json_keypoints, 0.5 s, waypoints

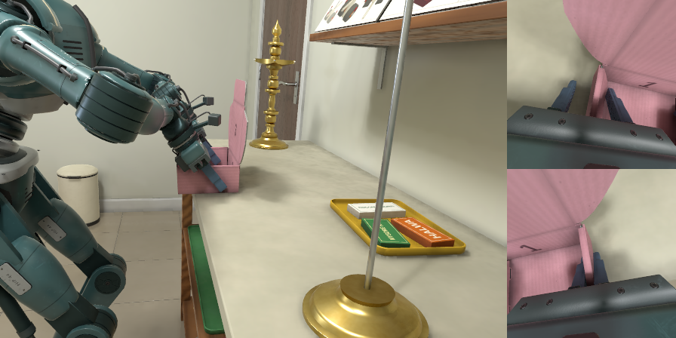R 453 -144 822, 63 -1 -78, -1 -100 0, 9. L 460 61 839, 63 1 -78, 0 -100 -1, 55. Base. Camera 338 -1023 1096, 21 94 -25, 98 -20 6
{"right": {"points": [377.3, -143.0, 915.6, 452.9, -129.6, 822.3, 452.6, -158.4, 822.3]}, "left": {"points": [384.6, 60.6, 932.6, 459.8, 23.7, 838.8, 460.1, 99.0, 839.6]}, "base": [0.0, 0.0, 0.000]}

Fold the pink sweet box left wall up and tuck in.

{"right": {"points": [375.8, -142.6, 911.1, 452.5, -133.0, 818.7, 452.4, -153.0, 818.7]}, "left": {"points": [385.6, 57.4, 928.2, 461.9, 40.8, 835.5, 462.1, 76.1, 836.0]}, "base": [-0.1, 0.0, 0.000]}
